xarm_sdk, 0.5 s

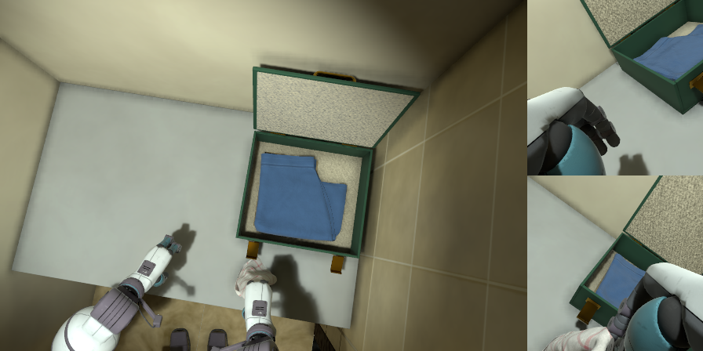R 438 -331 270, -10 2 -99, 99 -14 -10, 0, tips 21 48 155, 30 65 156, 5 61 155. L 533 -70 177, -3 -6 -100, -94 35 0, 61, tips 22 -17 153, 30 -99 154, 6 -98 155. Base. Camera 612 -359 1330, 15 0 -99, -2 -100 0
right.set_servo_cartesian([437.8, -331.3, 270.1, -174.1, -0.2, 82.2])
right.set_gripper_position(0)
right.move_thumb(20.5, 47.5, 154.6)
right.move_index(29.8, 64.7, 155.5)
right.move_middle(5.5, 61.1, 154.8)
left.set_servo_cartesian([532.7, -70.5, 177.3, 179.7, -3.5, -110.4])
left.set_gripper_position(434)
left.move_thumb(21.5, -17.2, 153.1)
left.move_index(29.8, -98.6, 154.4)
left.move_middle(5.7, -98.2, 154.7)
base.move(0.0, 0.0, 0.0)

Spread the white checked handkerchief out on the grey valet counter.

right.set_servo_cartesian([438.3, -330.5, 269.8, -174.0, -0.1, 82.2])
right.set_gripper_position(1)
right.move_thumb(25.9, 84.7, 138.0)
right.move_index(28.5, 40.5, 144.7)
right.move_middle(6.9, 49.4, 148.2)
left.set_servo_cartesian([532.9, -69.4, 176.3, 179.7, -3.1, -110.3])
left.move_thumb(20.8, -17.2, 153.2)
left.move_middle(5.7, -97.8, 154.7)
base.move(0.1, 0.0, 0.0)
